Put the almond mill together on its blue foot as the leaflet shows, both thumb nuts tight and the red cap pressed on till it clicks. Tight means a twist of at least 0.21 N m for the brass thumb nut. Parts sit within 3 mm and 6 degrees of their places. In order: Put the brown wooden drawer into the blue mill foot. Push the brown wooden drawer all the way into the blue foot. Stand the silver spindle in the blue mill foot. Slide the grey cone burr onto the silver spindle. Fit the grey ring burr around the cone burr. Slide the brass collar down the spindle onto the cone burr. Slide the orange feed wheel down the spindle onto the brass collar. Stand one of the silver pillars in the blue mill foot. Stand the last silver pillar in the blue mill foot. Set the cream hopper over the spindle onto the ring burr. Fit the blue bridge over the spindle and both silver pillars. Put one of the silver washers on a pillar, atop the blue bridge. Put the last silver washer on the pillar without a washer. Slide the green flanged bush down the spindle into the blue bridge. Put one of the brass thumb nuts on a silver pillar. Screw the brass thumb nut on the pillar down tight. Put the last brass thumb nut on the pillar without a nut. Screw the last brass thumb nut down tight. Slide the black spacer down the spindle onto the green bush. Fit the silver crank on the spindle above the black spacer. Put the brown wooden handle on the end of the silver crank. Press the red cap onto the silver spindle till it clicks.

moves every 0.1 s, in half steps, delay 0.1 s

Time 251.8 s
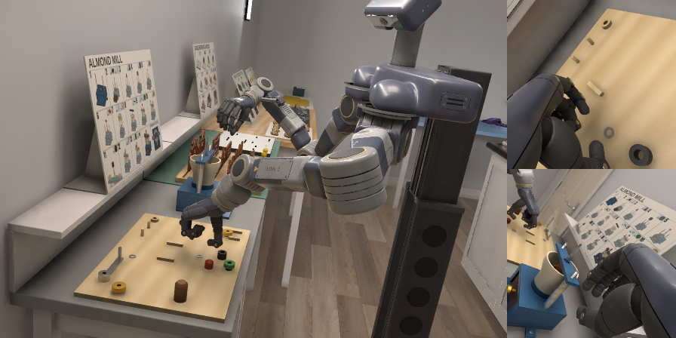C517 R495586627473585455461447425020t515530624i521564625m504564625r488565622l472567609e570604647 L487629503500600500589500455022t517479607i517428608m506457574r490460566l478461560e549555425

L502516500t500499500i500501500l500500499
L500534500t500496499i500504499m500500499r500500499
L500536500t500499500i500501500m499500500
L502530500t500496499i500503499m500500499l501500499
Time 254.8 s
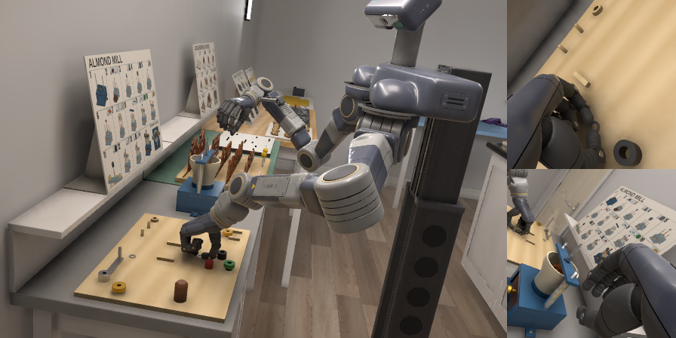C517 R495586627473585455461447425020t515530624i521564625m504564625r488565622l472567609e570604647 L487639503500600500589500455003t518467606i519442607m507456568r490460560l479461554e549563426

L502488500
L501478508
L499468520502502500500m500499499r499499499l500499499
L501460542502504500500
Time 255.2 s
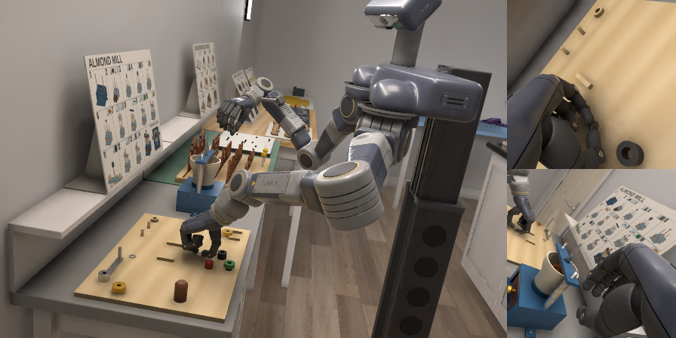C517 R495586627473585455461447425020t515530624i521564625m504564625r488565622l472567609e570604647 L487635504500600500589500455003t518467606i519442608m507456565r490459558l479460553e548560426

L505456570500508500500
L510454587498508500500e429494539
L515452593500508500500e425492548
L519450593500508500500e428492551
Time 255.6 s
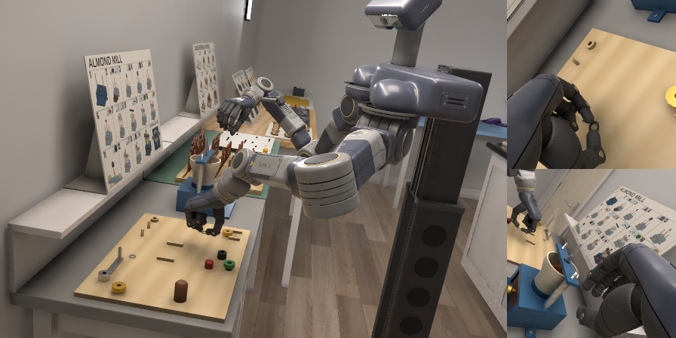C517 R495586627473585455461447425020t515530624i521564625m504564625r488565622l472567609e570604647 L489626520500600500587500450003t518467606i519442608m507455565r490458558l478459552e534559434

L523450593500508500500e428490557
L523450591500508500500e429484567
L521450591500508500500e433482571
L521448593500508500500e436480583
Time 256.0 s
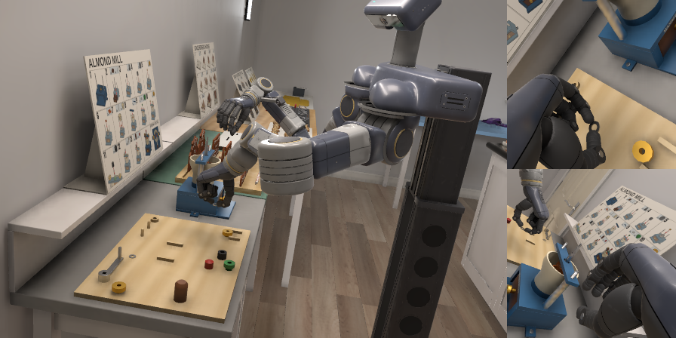C517 R495586627473585455461447425020t515530624i521564625m504564625r488565622l472567609e570604647 L493615540500600500583500445003t518467606i519442608m507455565r490458558l478459552e519556449

L523450593502508500500e444478584
L523450591502508502500e452474588
Re502498500 L521450591500508502500e458474589
Re498498500 L521450591500510500500e467474593
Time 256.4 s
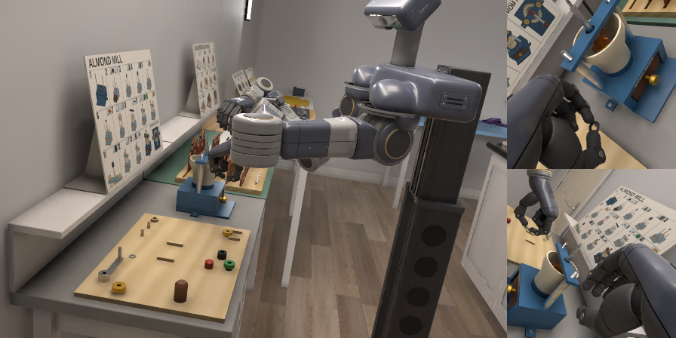C517 R495586628473585455461447425020t515530624i521564625m504564625r488565622l472567609e570604647 L497605558500600500581500441003t518467606i519442608m507455565r490458558l478459552e510551463

L521448591500510500500e475472594
L515450591502508500500e483474593
L503454592502508500500
L480464586502510500500
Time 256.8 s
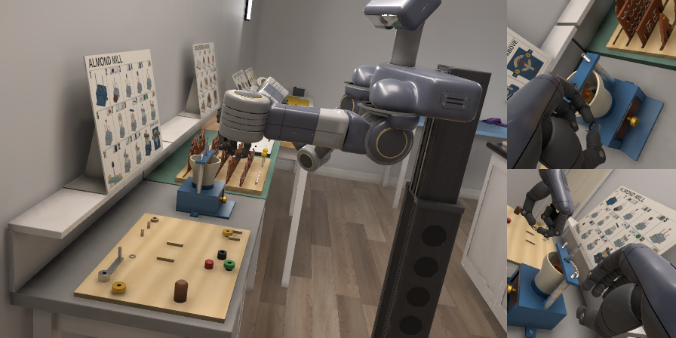C517 R495586628473585455461447425020t515530624i521564625m504564625r488565622l472567609e570604647 L501593582500600500576500435003t518467606i519442608m507455565r490458558l478459552e504544489

L451478576502510502500
L428494561502510502500e500508552
L417504546500510500500e501512542
L428514529502506502500e502512526
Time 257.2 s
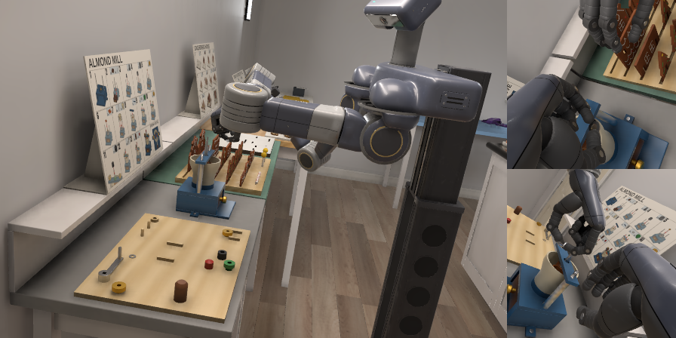C517 R495586628473585455461447425020t515530624i521564625m504564625r488565622l472567609e570603646 L489589598501600500571499429003t518467606i519442608m507455565r490458558l478459552e504545501

L455524515502504502500e501516516
L478518504e500514506
L494508498e500508500
L500502496e500504498
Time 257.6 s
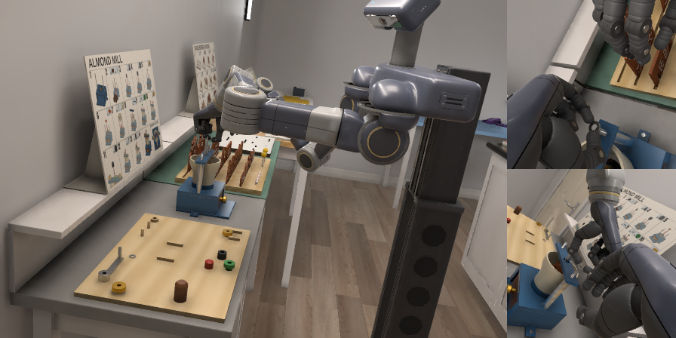C517 R495586628473585455461447425020t515530624i521564625m504564625r488565622l472567609e570604647 L481593602501600500568500427003t518467606i519442608m507455565r490458558l478459552e504548504

Le500502498
hold
hold
hold
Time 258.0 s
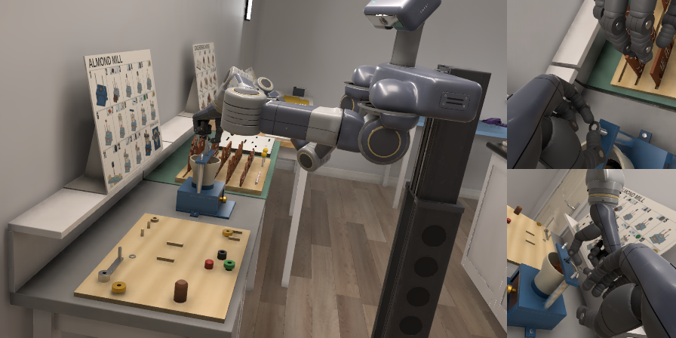C517 R495586628473585455461447425020t515530624i521564625m504564625r488565622l472567609e570604647 L480593602500600501569500427003t518467606i519442608m507455565r490458558l478459552e504548503

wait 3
L504498496
hold
L502498496
hold
hold
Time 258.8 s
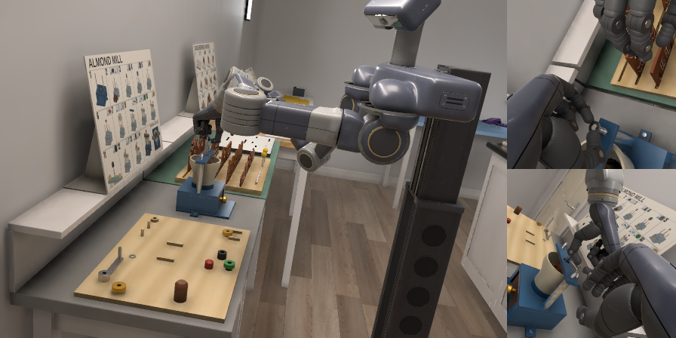C517 R495586628473585455461447425020t515530624i521564625m504564625r488565622l472567609e570604647 L480593602500600500569500427003t518467606i519442608m507455565r490458558l478459552e504548503

L502502498500500504500
L502504498503500508500
L502506496
L502506496
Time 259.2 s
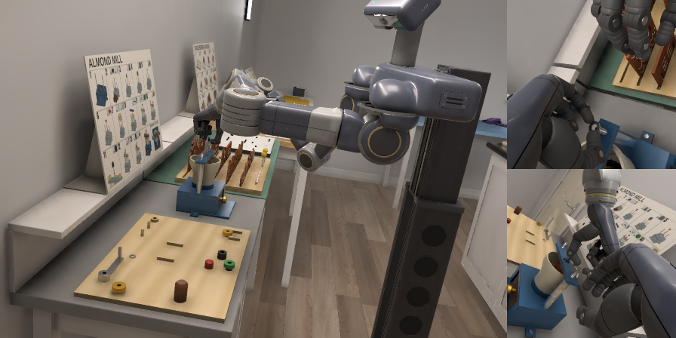C517 R495586628473585455461447425020t515530624i521564625m504564625r488565622l472567609e570604647 L480594602497600502569503427003t518467606i519442608m507455565r490458558l478459552e504548502

L502506498
L502504498i500505497
L502504498
L502504498t500498499i500504498
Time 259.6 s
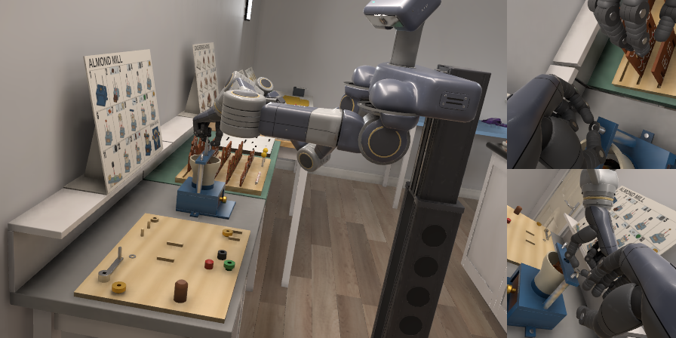C517 R495586628473585455461447425020t515530624i521564625m504564625r488565622l472567609e570604647 L480596602497600502569503427003t518467606i518442608m507455565r490458558l478459552e504549502

L502504498t500499499i501503498m500500501r500500501l501500501
Lm500500502l501501502
Lr500500502
Lm500501502
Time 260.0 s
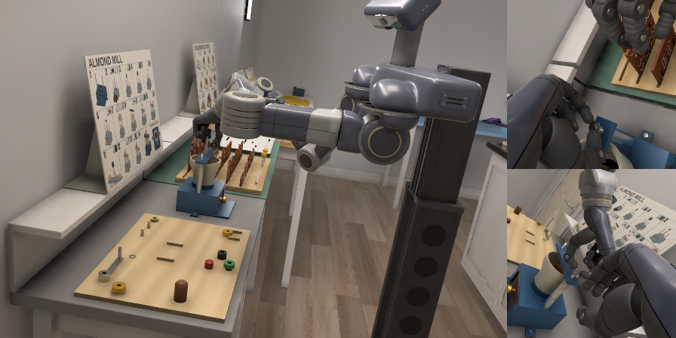C517 R495586628473585455461447425020t515530624i521564625m504564625r488565622l472567609e570604647 L480596602497600502569503427003t518467607i519442607m507455566r490458559l479460554e504549502

hold
L502506498
L502514498
L502516498
L504512498
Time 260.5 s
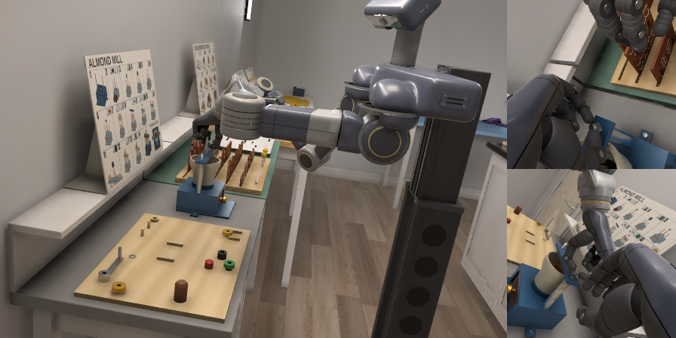C517 R495586628473585455461447425020t515530624i521564625m504564625r488565622l472567609e570604647 L480598602497600502569503427003t518467607i519442607m507457568r490458560l479460554e504551502

hold
L502500498
hold
hold
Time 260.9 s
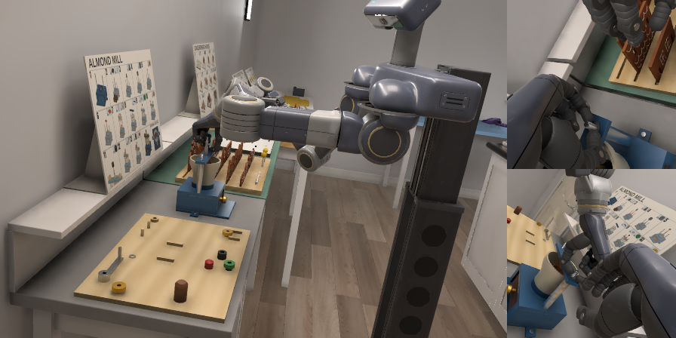C517 R495586628473585455461447425020t515530624i521564625m504564625r488565622l472567609e570604647 L480600602497600502569503427003t518467607i519442607m507457568r490458560l479460554e504551502

Li500502499l500500501
Lt500499500i500501500l500500501
Lt500501500i500499500l500500499
Lt500503501i500498500l500500499
Lt500504500i500496500
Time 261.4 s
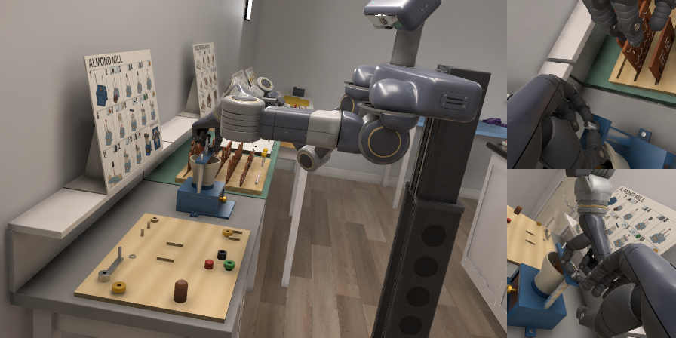C517 R495586628473585455461447425020t515530624i521564625m504564625r488565622l472567609e570604647 L480600602497600502569503427004t518467607i519441607m507457568r490458560l478460554e504551502

Lt500505501i499493500m500500503r500500502l501501502
Lt500503500i499494500m500500505r500502503l501502503
Lt500502499m500500505r500502504
Lr500501503l500500502
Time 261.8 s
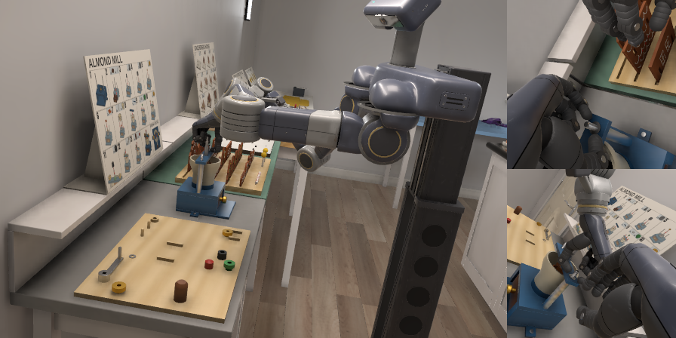C517 R495586628473585455461447425020t515530624i521564625m504564625r488565622l472567609e570604647 L480600602497600502569503427012t518472607i518434607m507457571r490460562l479461556e504551502

Lm500500502r500500502l500500502
Lr500500502
Ll500500502
hold
L502494496t499501500i499498500
L502476496
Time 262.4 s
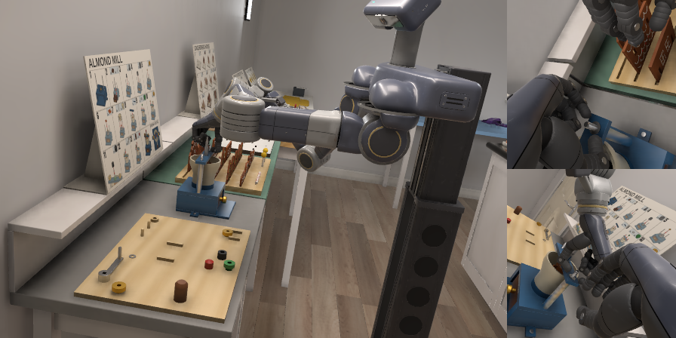C517 R495586628473585455461447425020t515530624i521564625m504564625r488565622l472567609e570604647 L480600602497600502569503427013t518473606i518434608m507457574r490460566l478461559e504551502

L502452498
L504428498e502460504
L504414496
L499422482500502500500
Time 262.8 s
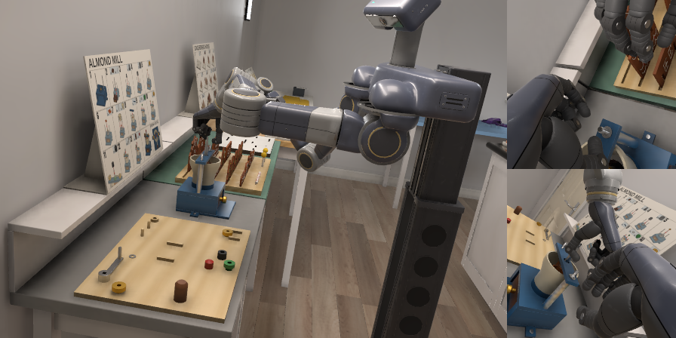C517 R495586628473585455461447425020t515530624i521564625m504564625r488565622l472567609e570604647 L480590601497600502569503427015t517474606i517432608m507457574r490460566l478461560e504546502

L491444463500504500500
L485480433500510500500
L484508413500514500500e498518416
L483526403500512498500e503526410
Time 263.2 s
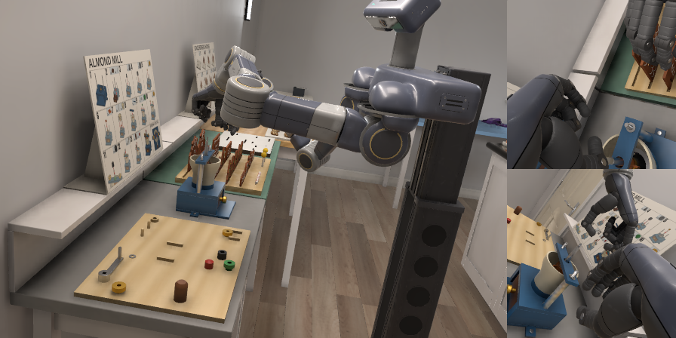C517 R495586628473585455461447425020t515530624i521564625m504564625r488565622l472567609e569605647 L478579594497600502566503425015t517474606i517432608m507457574r490460566l478461560e504542495

L485536403500510498500e511530409
L485544407500512498500e516540415
L485544407498512498500e522542420
L485542407500512500500e529542424
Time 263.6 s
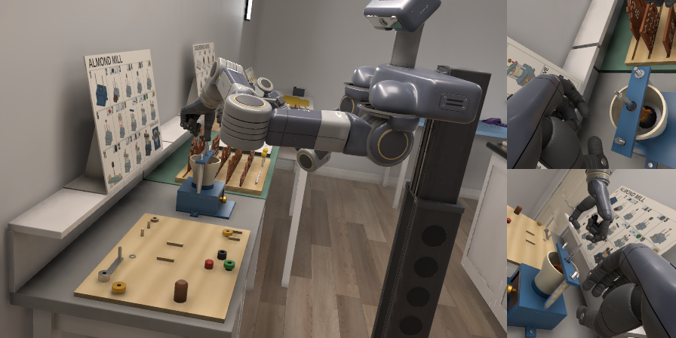C517 R495586628473585455461447425020t515530624i521564625m504564625r488565622l472567609e570604647 L473587571498600502557503418015t517474606i517432608m507457574r490460566l478461560e507551470

L485544405500512500500e533544429
L485542405500512498500e537540433
L485544405498512498500e540540439
L485544407498512500500e542538445
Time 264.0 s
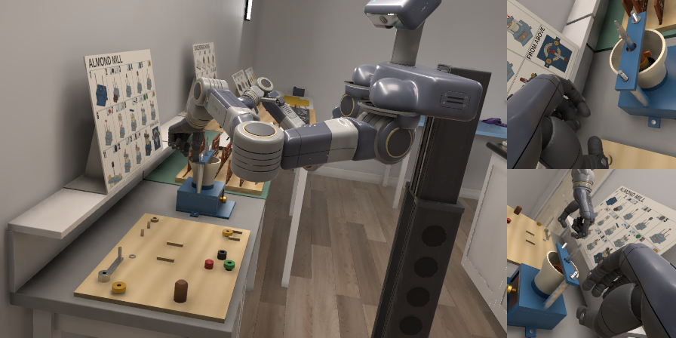C517 R495586627473585455461447425020t515530624i521564625m504564625r488565622l472567609e570604647 L470597550498600502550502413015t517474606i517432608m507457574r490460566l478461560e516561454

L485544407498512498500e541538455
L485542407500512498500e541536461
L485542407500514500500e540534467
L483544407498514500500e536532473
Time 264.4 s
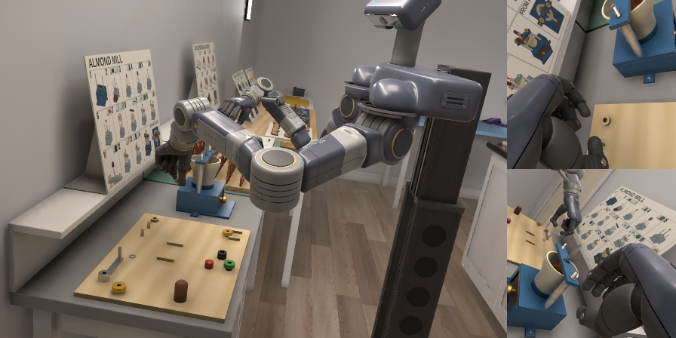C517 R495586627473585455461447425020t515530624i521564625m504564625r488565622l472567609e570604647 L466607529499600502541502409015t517474606i517432608m507457574r490460566l478461560e525569444

L481544409498512500500e529528482
L476544412498512498500e519522491
L470546414498512498500e510518499
L462550421500514500500e497514510
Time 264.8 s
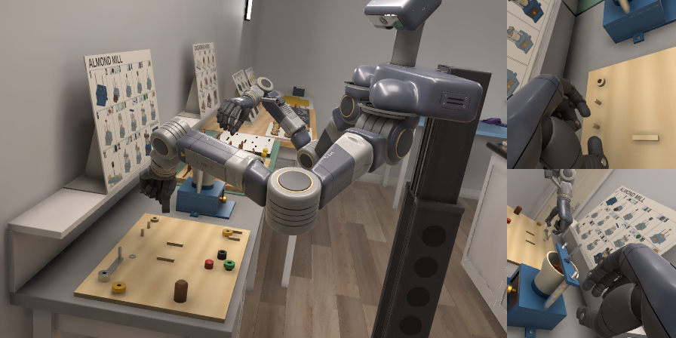C517 R495586627473585455461447425020t515530624i521564625m504564625r488565622l472567609e570604647 L461616512500600501534501406015t517474606i517432608m507457574r490460566l478461560e530573442

L457548429500514500500
L460540443498510500500
L469530460498506500500
L485514481498504502500
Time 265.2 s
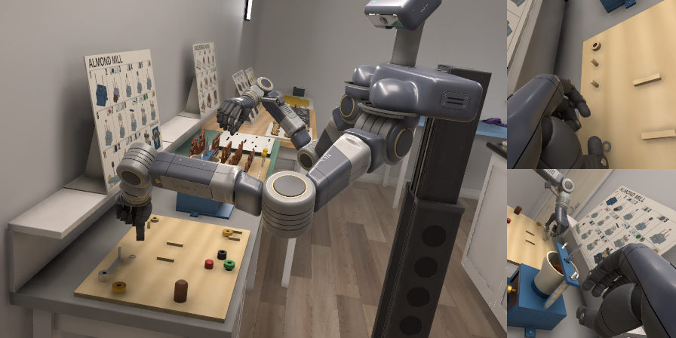C517 R495586627473585455461447425020t515530624i521564625m504564625r488565622l472567609e570604647 L451627495501600501524500403015t517474606i517432608m507457574r490460566l478461560e527576446

L498502494
hold
hold
hold
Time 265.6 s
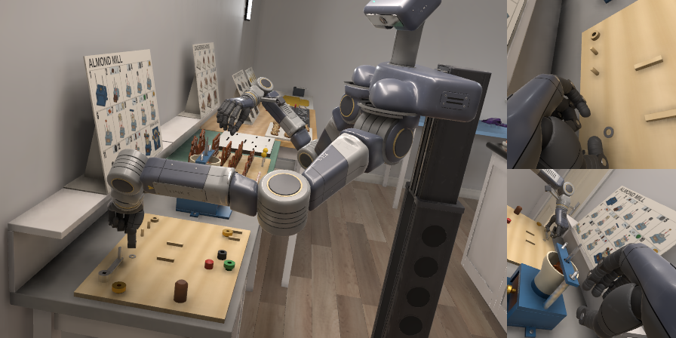C517 R495586627473585455461447425020t515530624i521564625m504564625r488565622l472567609e570604647 L450628494500600500523500403015t517474606i517432608m507457574r490460566l478461560e526576447

hold
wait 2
L500498502
hold
hold
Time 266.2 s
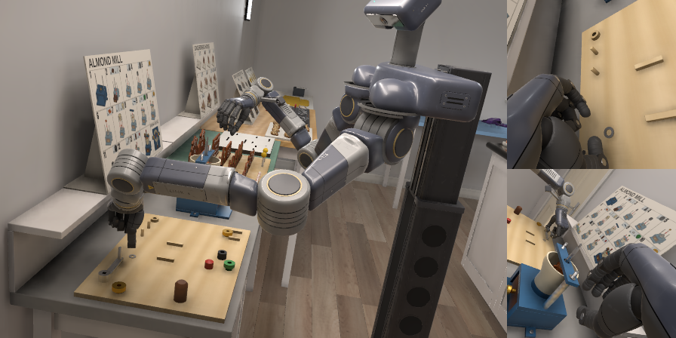C517 R495586627473585455461447425020t515530624i521564625m504564625r488565622l472567609e570604647 L449628494500600500523500403015t517474606i517432608m507457574r490460566l478461560e526576447

hold
L502518500
L502536502
L502538502500500498500
L502530500
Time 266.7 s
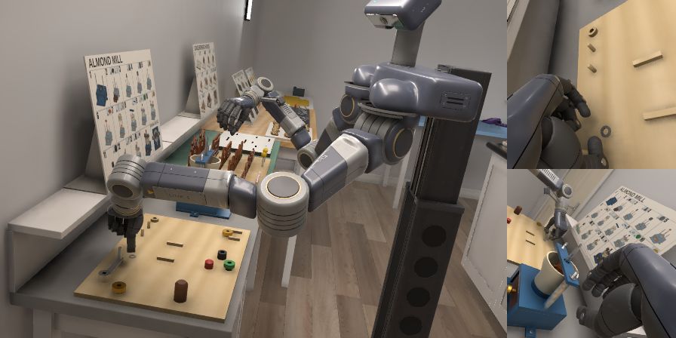C517 R495586627473585455461447425020t515530624i521564625m504564625r488565622l472567609e570604647 L449634494500600500523500403015t517474606i517432608m507457574r490460566l478461560e526579449

L504526500
L504520500
L502510500
hold
